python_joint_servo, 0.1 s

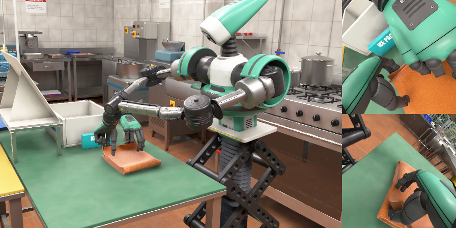R joints 49 73 -59 116 110 -57 -65, 377 -182 38, -1 10 -99, -2 99 10, 51, tips 15 14 124, 24 80 126, 6 80 125, -10 40 66, -22 39 59. L joints 78 -5 -79 57 83 -63 -33, 493 -187 38, 0 11 -99, -1 99 11, 50, tips 15 -14 124, 24 -80 125, 6 -80 125, -10 -40 66, -22 -39 59. Torso joints 236. Base. Camera 1044 1118 548, -53 -82 -24, -84 54 3
right.servo_j([0.858, 1.278, -1.034, 2.024, 1.923, -1.002, -1.136])
right.gripper.move(0.051)
right.move_thumb(0.015, 0.014, 0.124)
right.move_index(0.024, 0.080, 0.126)
right.move_middle(0.006, 0.080, 0.125)
right.move_ring(-0.010, 0.040, 0.066)
right.move_little(-0.022, 0.039, 0.059)
left.servo_j([1.353, -0.083, -1.380, 1.001, 1.443, -1.096, -0.575])
left.gripper.move(0.050)
left.move_thumb(0.015, -0.014, 0.124)
left.move_index(0.024, -0.080, 0.125)
left.move_middle(0.006, -0.080, 0.125)
left.move_ring(-0.010, -0.040, 0.066)
left.move_little(-0.022, -0.039, 0.059)
torso.move(0.236)
base.move(0.000, 0.000, 0.000)

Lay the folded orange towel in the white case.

right.servo_j([0.859, 1.282, -1.031, 2.023, 1.929, -1.006, -1.140])
right.move_index(0.024, 0.080, 0.125)
left.servo_j([1.364, -0.088, -1.391, 0.995, 1.457, -1.092, -0.574])
left.move_little(-0.021, -0.039, 0.059)
